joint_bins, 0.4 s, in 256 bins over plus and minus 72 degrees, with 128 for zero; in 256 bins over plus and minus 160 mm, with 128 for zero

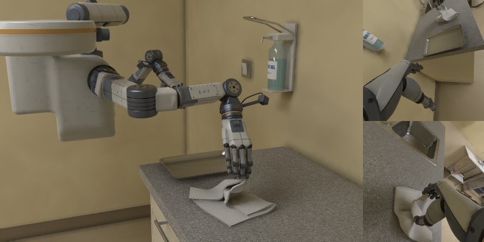R joints 74 82 -73 91 58 -101 105, 376 -516 117, 2 10 -99, -17 -98 -10, 65, tips 15 7 124, 21 88 125, 4 86 125, -12 88 122, -27 89 109. L joints 41 43 -18 127 77 -97 -1, 370 119 170, 1 0 -100, -52 85 -1, 96, tips 15 12 123, 21 -106 124, 4 -106 125, -13 -107 122, -28 -104 102. Torso joints 636. Camera -112 -1451 532, 31 92 -26, 95 -32 -1

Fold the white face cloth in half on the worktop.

132 129 134 149 134 111 138 174 128 128 128 128 127 128 128 128 128 128 128 128 128 128 128 128 128 128 128 128 128 128 255 128 128 128 128 128 128 128 128 128 128 128 128 128 128 128 128
